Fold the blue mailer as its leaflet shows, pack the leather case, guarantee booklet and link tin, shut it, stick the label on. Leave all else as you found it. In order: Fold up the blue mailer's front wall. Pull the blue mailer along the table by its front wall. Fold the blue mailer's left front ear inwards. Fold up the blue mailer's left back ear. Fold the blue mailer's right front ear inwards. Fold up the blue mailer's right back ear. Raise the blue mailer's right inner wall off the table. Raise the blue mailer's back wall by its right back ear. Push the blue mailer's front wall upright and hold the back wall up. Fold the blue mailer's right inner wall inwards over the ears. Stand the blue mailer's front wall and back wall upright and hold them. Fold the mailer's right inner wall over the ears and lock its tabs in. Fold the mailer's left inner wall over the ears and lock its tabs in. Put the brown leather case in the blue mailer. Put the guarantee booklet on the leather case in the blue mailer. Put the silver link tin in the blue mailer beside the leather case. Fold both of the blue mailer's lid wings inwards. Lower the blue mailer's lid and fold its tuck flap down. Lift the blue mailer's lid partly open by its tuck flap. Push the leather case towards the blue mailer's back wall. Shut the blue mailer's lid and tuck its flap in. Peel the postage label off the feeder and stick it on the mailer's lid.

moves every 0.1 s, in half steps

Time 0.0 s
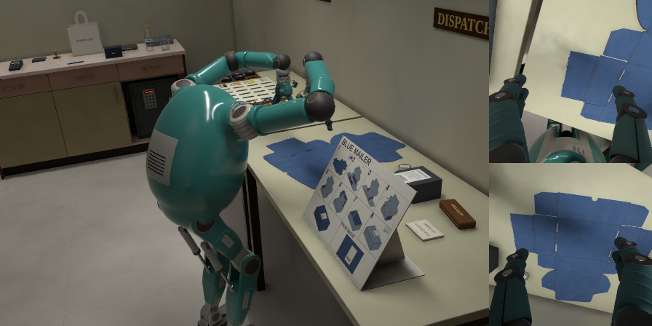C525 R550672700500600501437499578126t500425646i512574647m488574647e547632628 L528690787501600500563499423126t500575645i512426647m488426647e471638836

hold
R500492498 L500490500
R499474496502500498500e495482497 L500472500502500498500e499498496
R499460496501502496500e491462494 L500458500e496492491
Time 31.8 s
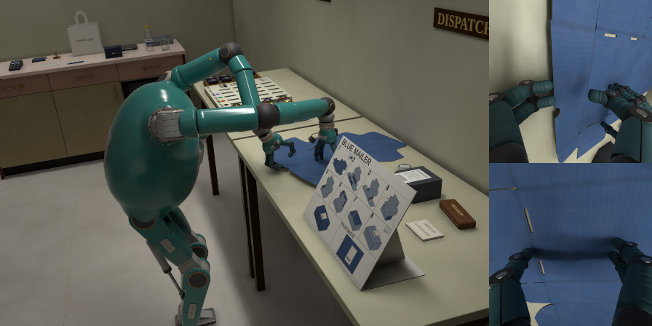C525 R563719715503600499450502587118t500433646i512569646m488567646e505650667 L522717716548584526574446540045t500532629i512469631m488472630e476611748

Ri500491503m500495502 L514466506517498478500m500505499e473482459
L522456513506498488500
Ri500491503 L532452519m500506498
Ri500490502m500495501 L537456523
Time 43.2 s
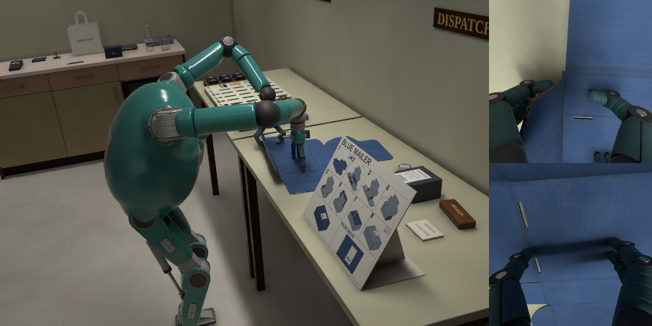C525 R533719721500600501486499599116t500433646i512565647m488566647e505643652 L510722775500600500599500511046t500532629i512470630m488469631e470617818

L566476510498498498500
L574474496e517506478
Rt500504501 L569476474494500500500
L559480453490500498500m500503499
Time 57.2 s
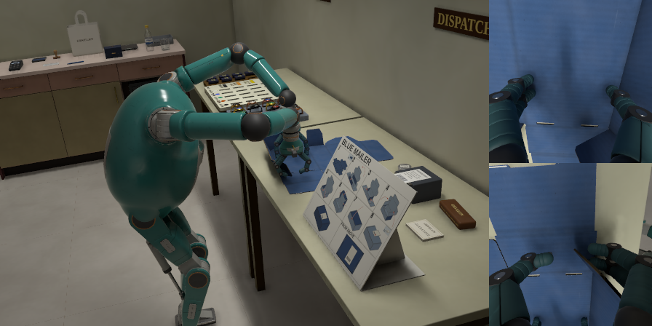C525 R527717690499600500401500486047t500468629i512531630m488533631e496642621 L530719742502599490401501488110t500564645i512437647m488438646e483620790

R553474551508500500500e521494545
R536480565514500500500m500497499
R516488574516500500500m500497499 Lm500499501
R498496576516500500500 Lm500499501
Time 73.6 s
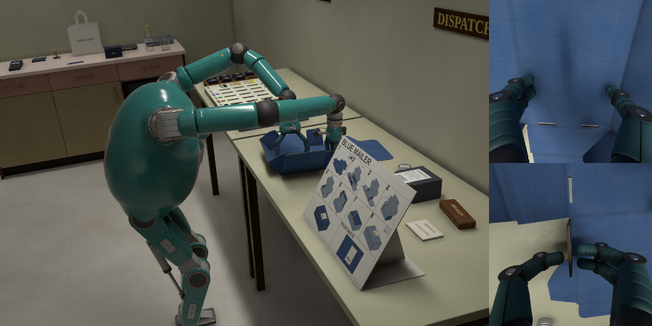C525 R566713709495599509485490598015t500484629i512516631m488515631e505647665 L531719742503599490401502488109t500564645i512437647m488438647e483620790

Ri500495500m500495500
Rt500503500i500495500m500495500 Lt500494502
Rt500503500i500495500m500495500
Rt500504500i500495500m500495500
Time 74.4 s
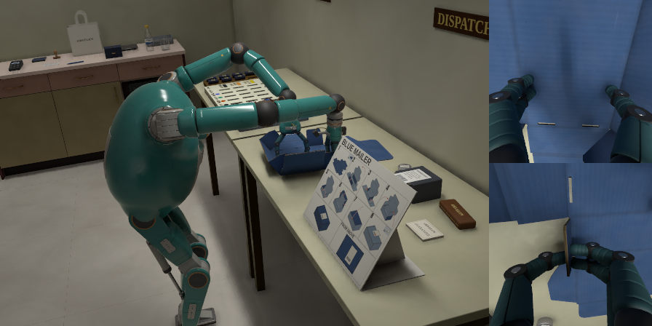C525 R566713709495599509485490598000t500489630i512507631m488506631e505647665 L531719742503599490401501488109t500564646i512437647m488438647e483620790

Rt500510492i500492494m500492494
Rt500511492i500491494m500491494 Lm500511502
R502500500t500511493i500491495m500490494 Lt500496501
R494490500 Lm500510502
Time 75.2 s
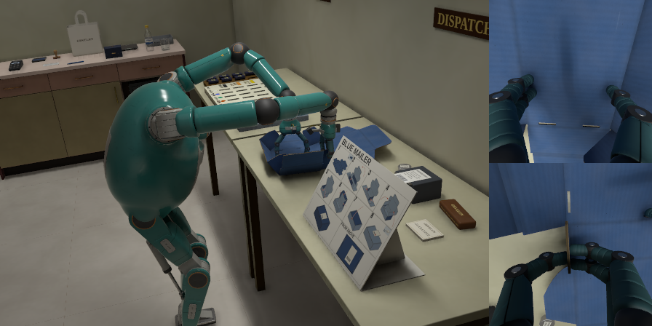C525 R560709708497600507485493599000t500490629i512505630m488505630e505642657 L531719742503599490401502490110t500565646i512437647m488439647e483620790

R470484501498500482500e492462440 Lm500508502
R470490501501500474500e490464438
R472494503503500468500e486464440 Lm500507502
R468500503503500468500e483466448 Lm500506502
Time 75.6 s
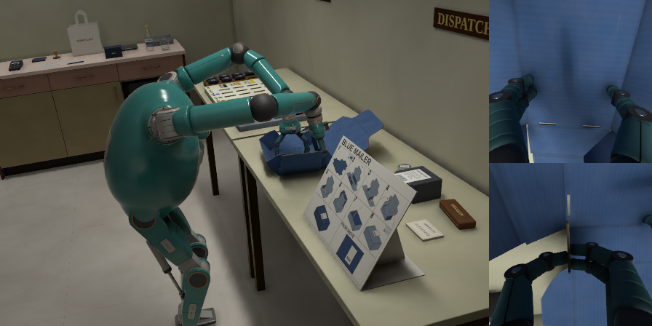C525 R554708707518598507485495599000t500490630i512505631m488505630e502634643 L530719741503599490400502490110t500565645i512437647m488440647e483620790

R464504503501500468500
R460510503501500478500t500513491m500491495 Lm500505502
R460518501498500492500
R462526499 Lm500504502
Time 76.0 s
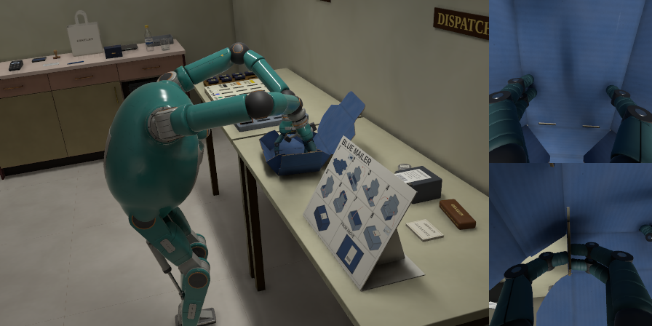C525 R547708707533594507485498599000t500490630i512506631m488505630e500629637 L530719741503599490400502490109t500565646i512437647m488439647e483620790

R464532499496500502500
R466538499
R472540499496500504500i500488492m500491496 Lm500503501
R484532500496500504500
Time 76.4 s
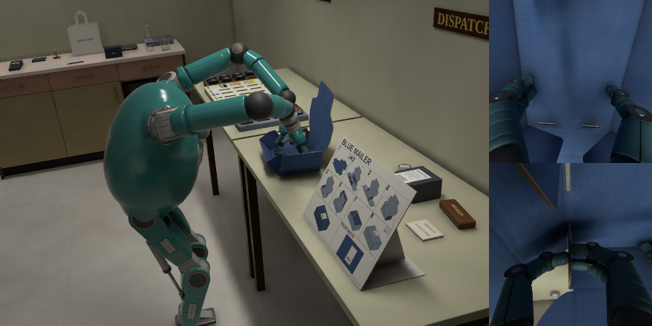C525 R541713706533594505486500599000t500491629i512506632m488505630e500630636 L530719741503599490400502490109t500564646i512437647m488438647e483620790

hold
hold
Lt500496501m500503501
L498520506m500502501
Rt500512493i500487490 L494488510500498504500
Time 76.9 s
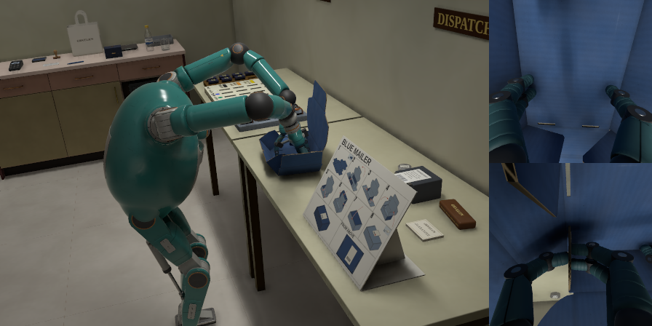C525 R540713706533594504486500599000t500491628i512506632m488505630e500630636 L530719742502599490400501490108t500563646i512437647m488438647e483620790

L490448512500500504500t500497501
L492410510498502502500t500501500m500501501e471446525
L488402512498502502500t500506499i500496499m500494499e467444527
L485414526490502500500t500512500i500488499m500486499e465458549
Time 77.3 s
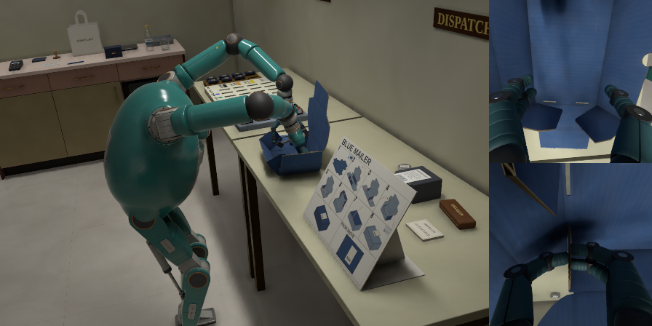C525 R540713706533594504486500599000t500491628i512506631m488505630e500630636 L527701744501599488400500492112t500565646i512435647m488436647e478611795

L485428548482504500500t500515498i500486498m500484497e458474579
L484452574470502499500e449500609
L482480590462502499500t500506497e439526626
L481498600458500499500e433548630
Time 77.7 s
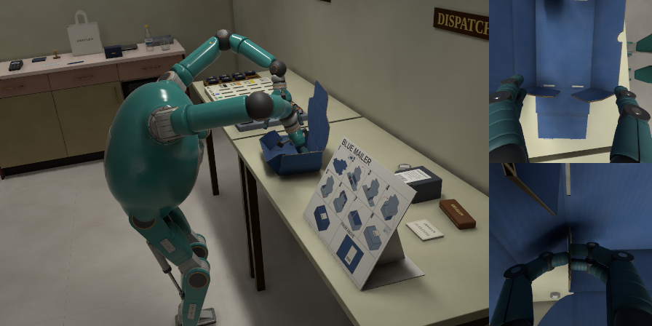C525 R540713706533594504486500599000t500491628i512506631m488505630e500630636 L523692760502594466400500493126t500578644i512423645m488423645e466609817

L483506598454500497500e427560618
Re502500508 L486518588448498495500t500501500
L490534576446494493500
L499540550450492489500t500508495i500492494m500491494
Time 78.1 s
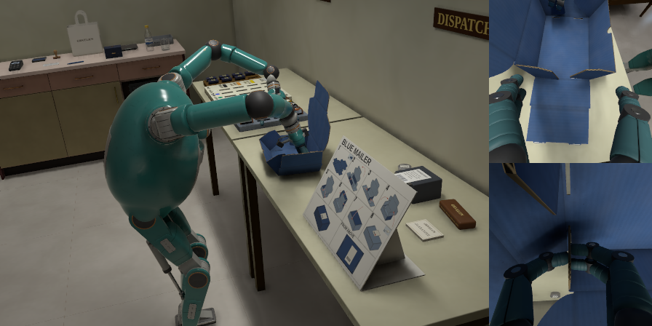C525 R540713706533594504486501599000t500490628i512506631m488505630e500629636 L520696777508574433401502490126t500579643i512422645m488422645e451624840

L501548524458492489500t500517488i500483488m500483488
L506546510462492491500t500522483i500477485m500477485e481578528
L506548500464492491500t500516487i500482488e479596525
Rt500511494i500486489m500491496 L506548494468492491500e477608521
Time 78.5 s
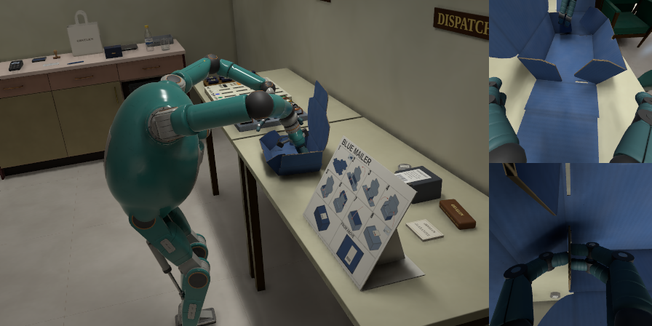C525 R540713706533594504486500599000t500491628i512506631m488505630e500629636 L521705778517552416402506483126t500601627i512400630m488400630e446642847

L506546494472492491500e478604513
L506536494476492493500e480584505
L504524496484494496500e484558502
L502514498492496498500
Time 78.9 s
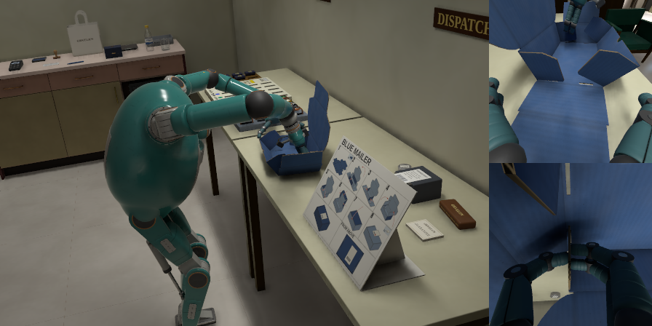C525 R541713706533594504486500599000t500490628i512506631m488505630e500629636 L522711777523538410403507478126t500602626i512399629m488398629e442660848

hold
hold
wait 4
L502504500
hold
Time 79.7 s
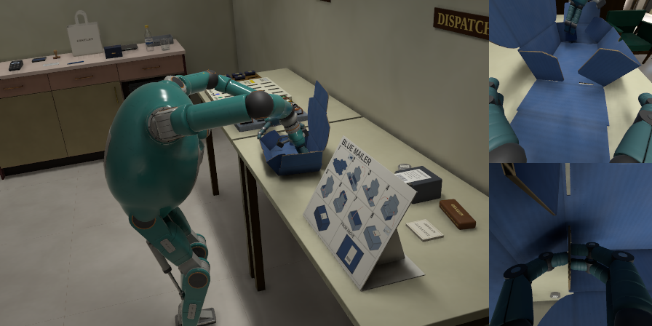C525 R540713706533594504486501599000t500490628i512506631m488505630e500629636 L522711777524537410403507477126t500602626i512399629m488398629e442661848

hold
hold
L503512476e504520494
L503524454e508540490
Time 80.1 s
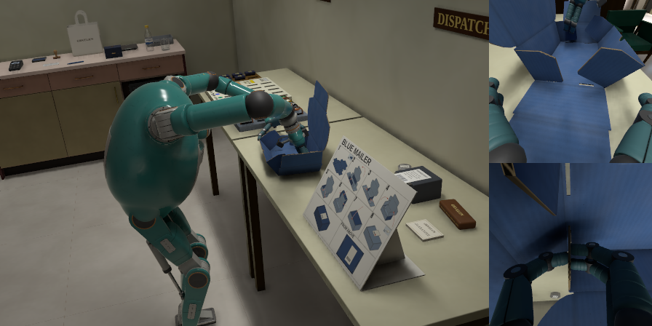C525 R540713706533594504486501599000t500490628i512506631m488505630e500629636 L522713773524537410403507477126t500602626i512399629m488398629e442663848

L503528444e508548486
L505528446e510548484
Rt500511496i500486488m500492497 L513520454500502500500e517542478
L519520466500504502500e523538475
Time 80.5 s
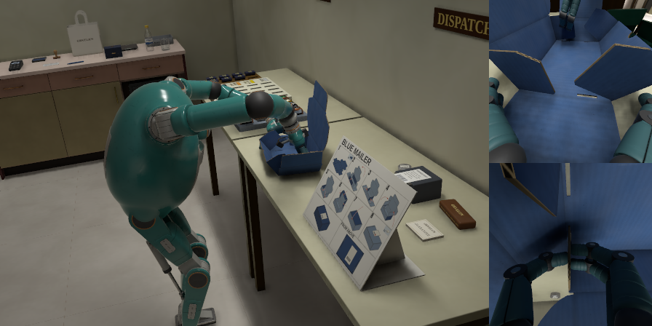C525 R540713706533594504486501599000t500490628i512506631m488505630e500630636 L524718762523537410403507478126t500602626i512399629m488398629e445673844

L525508479500508500500e527528475
L520506485500512500500e527520475
L514500486500514500500e525514477
L506498488500514500500e521512481
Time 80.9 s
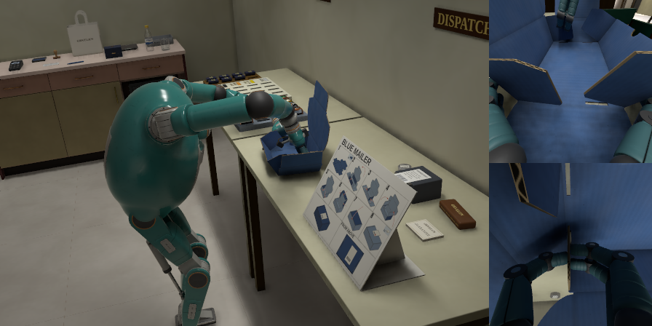C525 R540713706533594504486501599000t500490629i512506630m488505630e500629636 L527719759516537409401507486126t500603625i512398629m488398629e450678839

L496498492500510506500t500499500e510508488
L492494494498504510500m500504502e504502496
L498494496498502508500m500513508e502500498
L502498498500502506500m500513508
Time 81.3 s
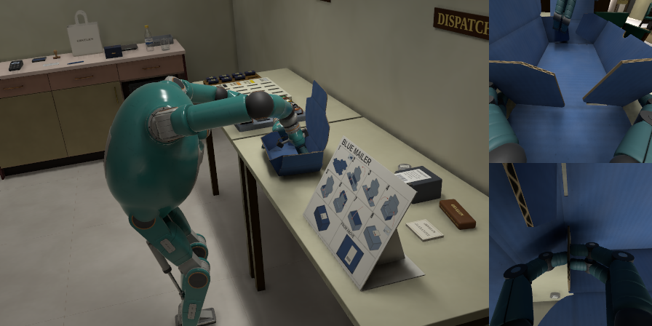C525 R540713706533594504486501599000t500490629i512506630m488504630e500630636 L526718758510537408401502490126t500602626i512398629m488406634e452679837

L508498498m500512508
L510498500500500502500t500497503i500502502m500498499
L510500498t500492506i500506504m500501500
L510498498500500502500t500486510i500510507m500505502
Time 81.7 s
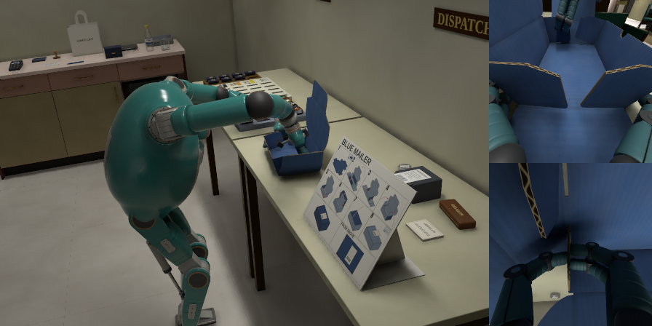C525 R540713706533594504486501599000t500490629i512506630m488504630e500630636 L528717758509537408400501490126t500600627i512402631m488409635e453679836

Li500509506m500509505
Lt500485510i500510506m500511506
Lm500510505
Lt500488508m500510505
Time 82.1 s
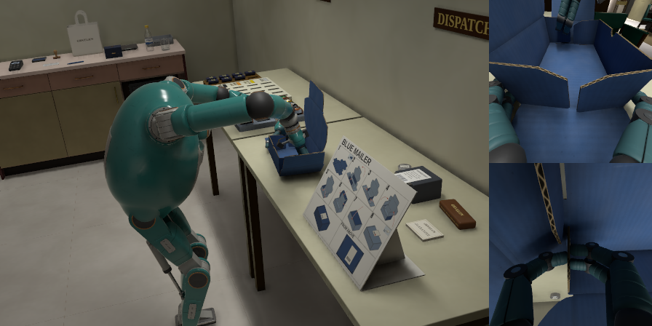C525 R541714706533594504486501599000t500490629i512506630m488504630e500630636 L528717759509537408400500490126t500594631i512408635m488414638e454679836

Lm500511505
Lt500487508i500507503m500512506
R500512502t500509495i500489492m500495497 Lm500513506
Rt500503498i500496497m500498499 Lm500513506
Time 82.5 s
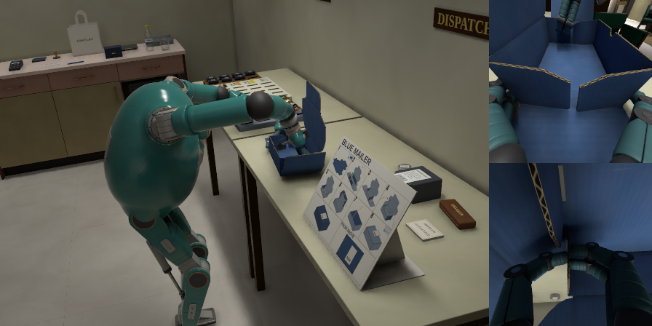C525 R541714706532594504486501599000t500490630i512506630m488504630e500630636 L528717759509537408401500490126t500593633i512412637m488415639e454679836

Rt500499500i500501500m500501500 Li500503502m500514506
Rt500498500i500502500m500502500
R500504502t500497500i500503500m500504500 Lm500515507
Rt500496500i500504500m500505500
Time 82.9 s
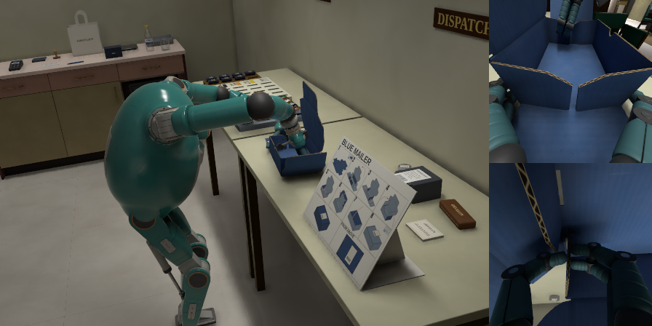C525 R540715706532595504485501599004t500487630i512508630m488507630e500631637 L529717758509537408401500490126t500592633i512412637m488415639e454679836

Rt500490500i500510500m500512501 Lm500517507
Rt500492500m500510500
Rt500496500
Rt500501500 Lm500518508
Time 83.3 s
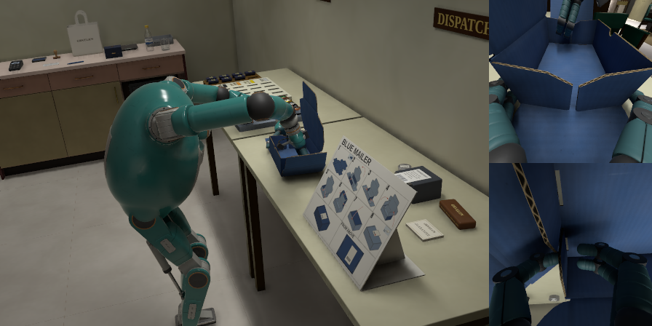C525 R541715706532595504485501599021t500479630i512517631m488517630e500631637 L529717758510537408401500490126t500593633i512412637m488415639e454679836

hold
R500500500m500501500
R498494500 Lm500519508
R490458502502502504500
R482420502504502510500 Li500501500m500520508
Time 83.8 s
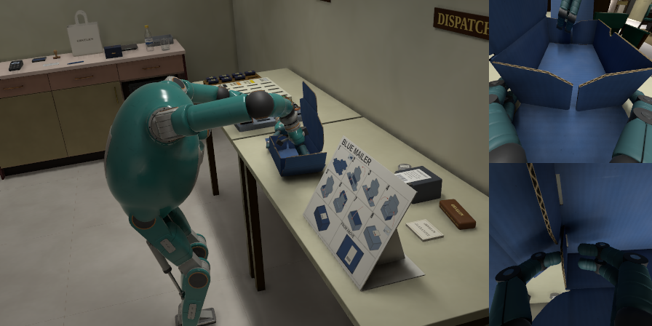C525 R539709706530595505486500599021t500480630i512518631m488518630e500629636 L529717758510537408401500490126t500593633i512412637m488415640e454679836

R478402501504502512500t500501499
R476402497504504512500t500497499i500504500m500504500e478452481
R479410477506504514500t500488501i500513500m500513500e473456469 Lm500521508
R479422455508502514500t500488500
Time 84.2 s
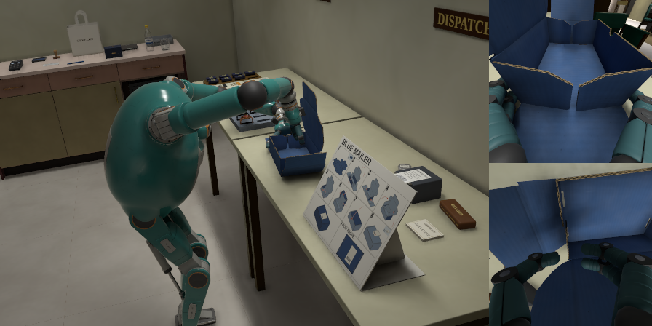C525 R534689703521597507488495599034t500474630i512525631m488525631e495619631 L529717758510537408401500490126t500593633i512413637m488415640e454678836

R484450428508502514500i500509500
R488478408506500512500 L500502500500500502500t500489506m500522508
R491496398506500510500
R493500398506500510500
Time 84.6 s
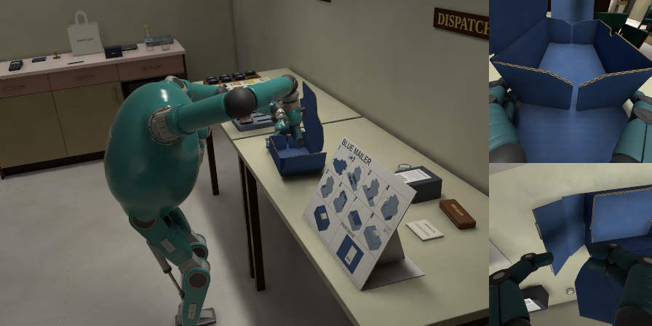C525 R532684683513598512489489599046t500468629i512531631m488531631e485619614 L529717758510537408401500490126t500593633i512413637m488416640e454678836

R493502396506498510500e446510433 Lt500490506i500509505m500521508
R495504398506498510500e447506443
R494502406504500510500
R494502422504500508500 Lt500490506i500505502m500519507
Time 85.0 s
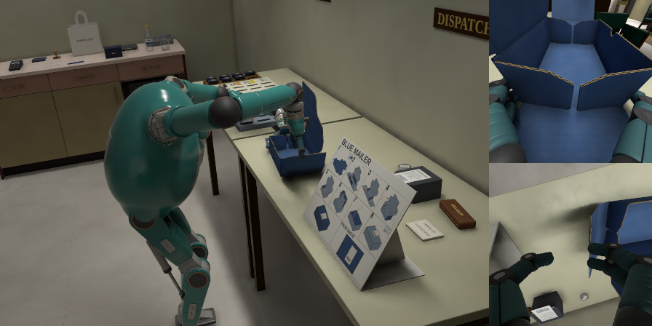C525 R531684663506598517489484598046t500468629i512531631m488531631e474621601 L529717758510537408401500489126t500594632i512416639m488417641e454679836

R497500444
R497502466502500504500
R498500486
Li500505503
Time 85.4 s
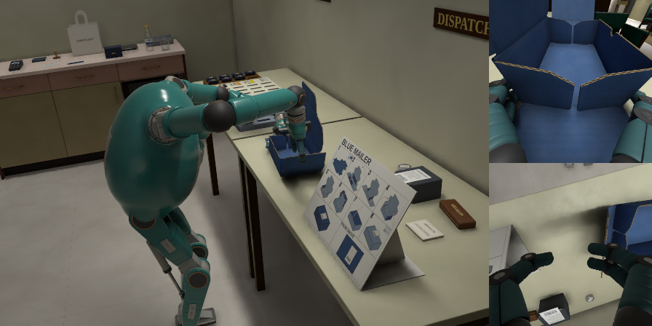C525 R530684656503598518490482598046t500468629i512531631m488531631e470622597 L529717758510537408401500489126t500594632i512416639m488417641e454678836

hold
hold
R518544498506492496500 Lt500490506i500507503m500518507
R532586501512486492500
R524602517516490492500
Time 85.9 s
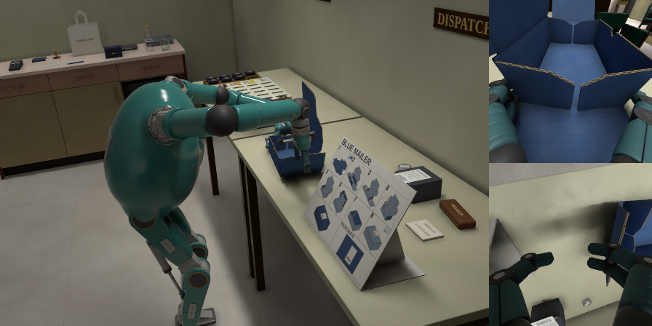C525 R534696657505597525483477596046t500468629i512531631m488531631e472626597 L529717758510537408401500489126t500595632i512417639m488418641e454679836

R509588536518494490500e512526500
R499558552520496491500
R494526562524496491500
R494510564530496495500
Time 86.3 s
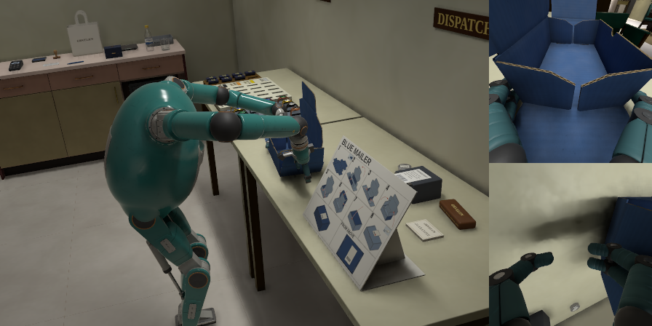C525 R534707670509591541478462590046t500468629i512531631m488531631e474631597 L529717759510537408401500489126t500595632i512417639m488418641e454679836

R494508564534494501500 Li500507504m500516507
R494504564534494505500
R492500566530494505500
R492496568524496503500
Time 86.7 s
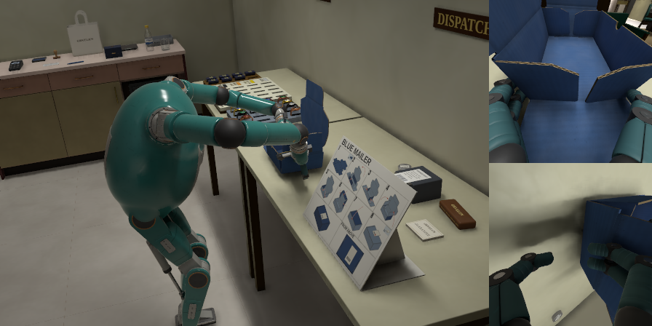C525 R532707684504579562477441577046t500468629i512531631m488531630e476636598 L528718759510538408401500490126t500588636i512422642m488429646e454679836

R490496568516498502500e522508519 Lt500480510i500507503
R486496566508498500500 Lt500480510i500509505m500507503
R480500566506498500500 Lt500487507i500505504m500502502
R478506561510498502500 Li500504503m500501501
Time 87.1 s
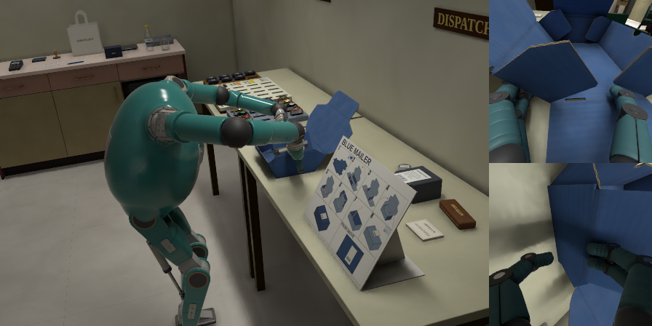C525 R528706698502574567476435572045t500468629i512530630m488531630e481638602 L529718759509537408401499489122t500570646i512427646m488435649e454678836

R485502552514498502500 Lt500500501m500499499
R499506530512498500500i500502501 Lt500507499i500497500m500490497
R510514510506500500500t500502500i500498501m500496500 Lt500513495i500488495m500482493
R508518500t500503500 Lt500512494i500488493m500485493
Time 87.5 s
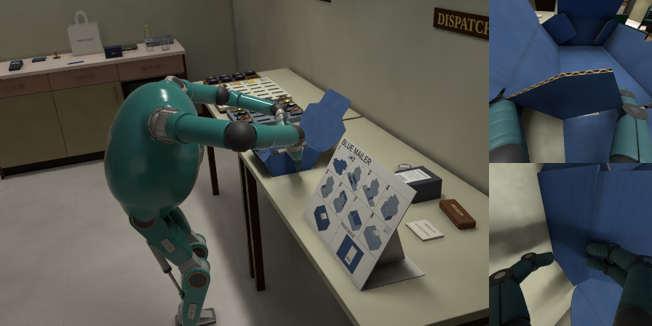C525 R528707704501569572476430567043t500469629i512529630m488529630e483642604 L529717759510537408401499489126t500579644i512420644m488423645e454678836

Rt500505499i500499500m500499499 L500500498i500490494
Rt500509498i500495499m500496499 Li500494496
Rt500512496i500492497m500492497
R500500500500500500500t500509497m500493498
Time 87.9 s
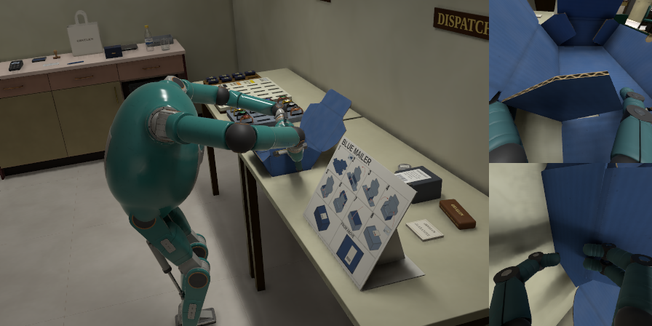C525 R528708704501569572477430567026t500480627i512523628m488523629e484643604 L529717758509537408401499490126t500584640i512413639m488418642e454678836

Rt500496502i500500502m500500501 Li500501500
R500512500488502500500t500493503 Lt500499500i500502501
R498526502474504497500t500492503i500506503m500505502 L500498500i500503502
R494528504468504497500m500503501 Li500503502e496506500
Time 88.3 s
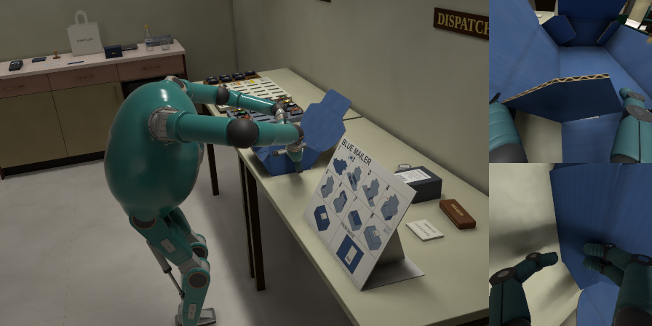C525 R528710703502575566477436573034t500474629i512525630m488525630e485641606 L529717758510537408401499489126t500583640i512414639m488418641e454678836

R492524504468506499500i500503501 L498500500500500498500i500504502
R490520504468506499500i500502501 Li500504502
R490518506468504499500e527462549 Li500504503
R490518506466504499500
